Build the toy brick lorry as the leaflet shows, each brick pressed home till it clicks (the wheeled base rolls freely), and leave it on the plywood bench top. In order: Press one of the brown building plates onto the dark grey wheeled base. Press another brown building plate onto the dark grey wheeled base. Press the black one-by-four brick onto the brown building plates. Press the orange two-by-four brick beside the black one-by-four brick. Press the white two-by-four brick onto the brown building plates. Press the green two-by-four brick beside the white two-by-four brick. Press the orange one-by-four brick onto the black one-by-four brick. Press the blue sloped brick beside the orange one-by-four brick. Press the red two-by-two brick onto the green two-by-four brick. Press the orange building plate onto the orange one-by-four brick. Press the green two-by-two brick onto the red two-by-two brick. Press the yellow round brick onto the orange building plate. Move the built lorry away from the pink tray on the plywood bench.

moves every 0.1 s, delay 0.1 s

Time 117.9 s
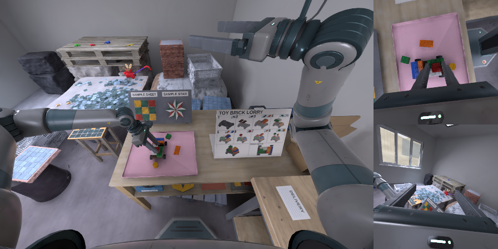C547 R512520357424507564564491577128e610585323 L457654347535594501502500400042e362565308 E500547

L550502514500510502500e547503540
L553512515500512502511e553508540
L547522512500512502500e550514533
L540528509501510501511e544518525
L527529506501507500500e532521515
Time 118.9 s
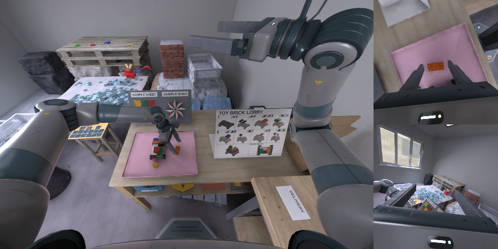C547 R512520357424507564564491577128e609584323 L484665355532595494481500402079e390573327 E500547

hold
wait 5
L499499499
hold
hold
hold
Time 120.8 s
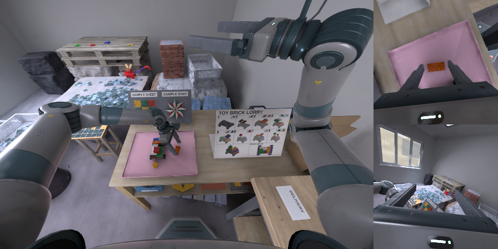C547 R512520357424507564564491577128e609585323 L485670356532595494481500402079e391576327 E500547

L500509499
L500505499
hold
hold
hold
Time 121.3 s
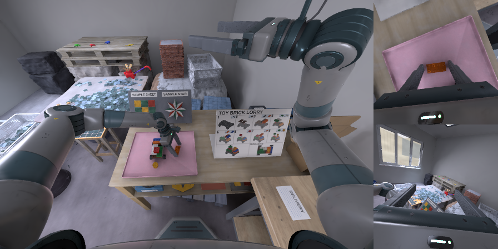C547 R512520357424507564564491577128e609585323 L485675356532595494481500402079e392578327 E500547

L500499499500500500460
L500499499500500500460
L500499499500500500460
L500499499500500500490
L500499499500500500490
L500499499500500500490
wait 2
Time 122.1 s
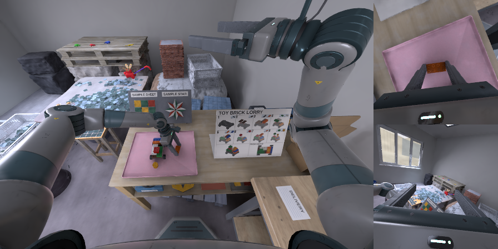C547 R512520357424507564564491577128e609585323 L485675356532595494481500402063e392578327 E500547

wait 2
L499493499
L499486499500499500500
L499477499500495500500
L499473499500490500500
L497470501500481500500
L495469503500472500500
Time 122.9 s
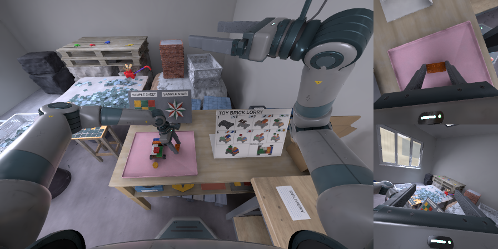C547 R512520357424507564564491577128e609585323 L485668356532595496487500401063e390575327 E500547

L491469504500464500500e485484495
L489470504500459500500e486485495
L485472505500456500500
L482475506500455500500
L477478507500455500500
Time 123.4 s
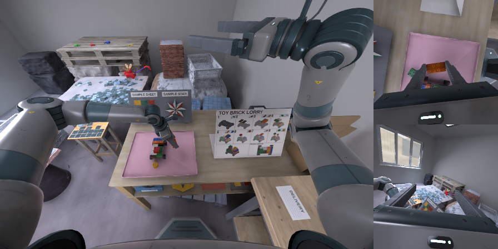C547 R512520357424507564563491577128e609585323 L481655358529595513541500409063e383568324 E500547

L474481507500455500500
L471485507500455500500e492500495
L469488506500456500500e496500497
L468491506500458500500e496501497
L467494506501461500500e495503496
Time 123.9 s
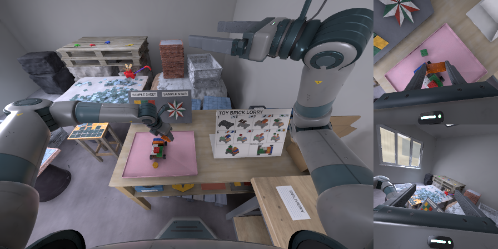C547 R512520357424507564563491577128e609585323 L469647362514595529590500457063e378568321 E500547

L468499505501469501500
L471506504500477501500
L479513503500487500500
L487518502500494500500
L494516500
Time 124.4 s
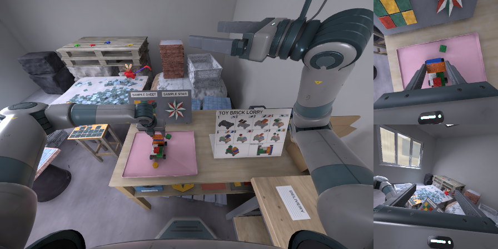C547 R512520357424507564564491577128e609585323 L455648365500595532600500501063e375570319 E500547

L498511499
L500505499
hold
hold
hold
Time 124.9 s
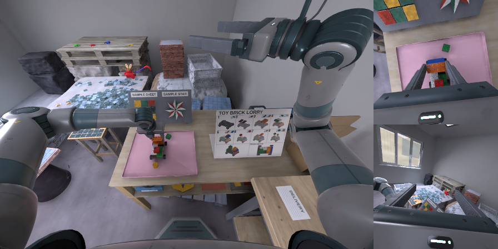C547 R512520357424507564564491577128e609585323 L454653365499595532600500503063e375573317 E500547

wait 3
L500500499
L500501499
L500504499
L500506499
L500506499
L500504499
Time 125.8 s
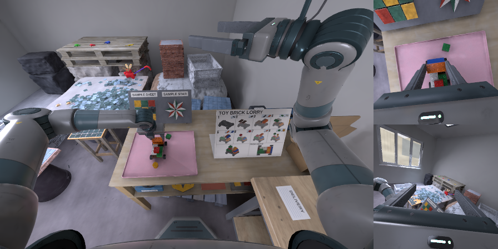C547 R512520357424507564564491577128e609585323 L454655365499595532600500502063e375574317 E500547

L500503499
L500503499
hold
L501501499
L502501499500499500500
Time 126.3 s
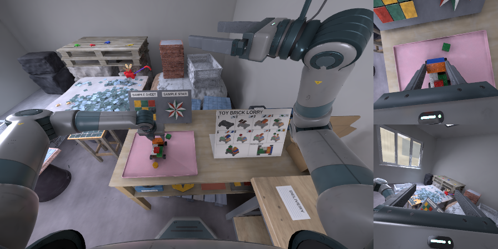C547 R512520357424507564564491577128e609585323 L454656365499595532600500502063e375575317 E500547

hold
L501502499
L500502499500500499500
L500505499
L499509498
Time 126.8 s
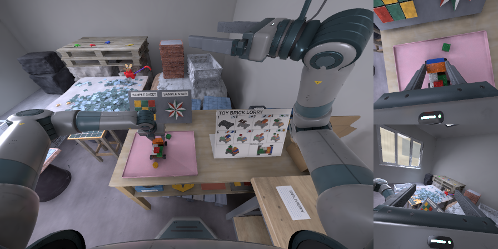C547 R512520357424507564564491577128e609585323 L454656365499595533600500503063e376575318 E500547

L499512498
L499514498499500500500
Le504503502
hold
L500506497
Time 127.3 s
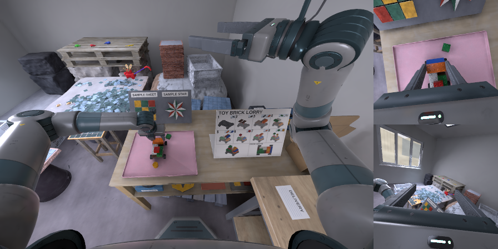C547 R512520357424507564564491577128e609585324 L454657366499594533600500503063e375576318 E500547

L500502497
L499501498
hold
hold
hold
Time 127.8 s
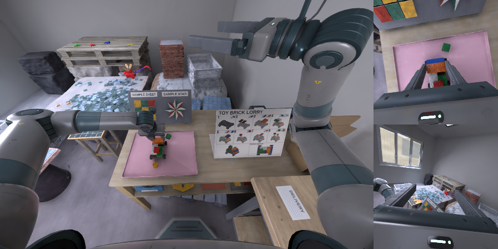C547 R512520357424507564564492577128e609585323 L454657365499594533600500503063e375575317 E500547

L500499499500500500500
hold
hold
hold
hold
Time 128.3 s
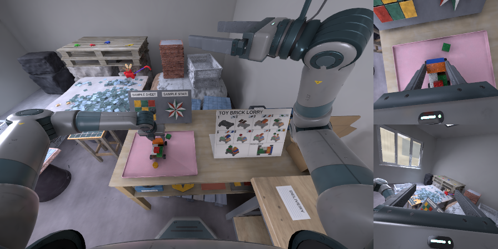C547 R512520357424507564564491577128e609585323 L454657365499594533600500503063e376575317 E500547

L500499499500500500510
hold
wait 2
L500498498
L500495498
L500489498
